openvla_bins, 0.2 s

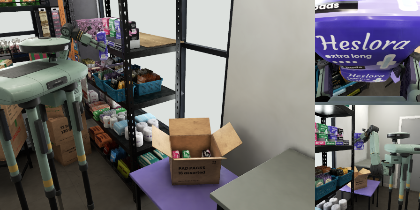R -349 -382 1694, 89 37 27, 11 39 -91, 86. Base. Camera 1641, -2 -92 -40

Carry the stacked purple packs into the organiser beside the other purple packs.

113 100 147 128 107 118 180 128 128 128
